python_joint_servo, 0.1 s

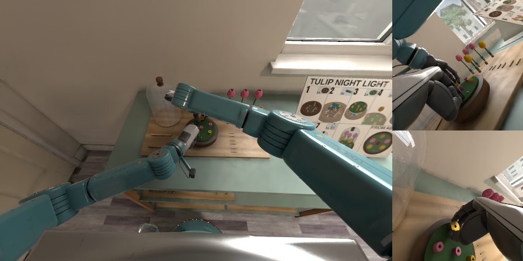R joints 72 -3 -79 64 26 -99 104, 569 -13 64, 0 0 -100, 75 -66 0, 18, tips 15 30 124, 24 63 125, 6 62 124. L joints 32 28 -67 113 -24 -51 64, 477 7 53, 49 -23 -84, -76 35 -55, 0, tips 21 -44 80, 18 -45 123, 6 -43 74. Torso joints 302. Base. Camera 143 2 548, 59 1 -80, 2 -100 0
right.servo_j([1.256, -0.053, -1.380, 1.115, 0.455, -1.724, 1.808])
right.gripper.move(0.018)
right.move_thumb(0.015, 0.030, 0.124)
right.move_index(0.024, 0.063, 0.125)
right.move_middle(0.006, 0.062, 0.124)
left.servo_j([0.567, 0.489, -1.162, 1.972, -0.416, -0.883, 1.116])
left.gripper.move(0.000)
left.move_thumb(0.021, -0.044, 0.080)
left.move_index(0.018, -0.045, 0.123)
left.move_middle(0.006, -0.043, 0.074)
torso.move(0.302)
base.move(0.000, 0.000, 0.000)

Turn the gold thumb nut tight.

right.servo_j([1.275, -0.011, -1.414, 1.169, 0.491, -1.674, 1.753])
right.gripper.move(0.017)
right.move_thumb(0.015, 0.029, 0.124)
right.move_index(0.024, 0.064, 0.125)
right.move_middle(0.006, 0.063, 0.124)
left.servo_j([0.562, 0.488, -1.170, 1.954, -0.413, -0.879, 1.116])
left.move_thumb(0.021, -0.045, 0.080)
left.move_index(0.021, -0.031, 0.116)
left.move_middle(0.007, -0.043, 0.075)
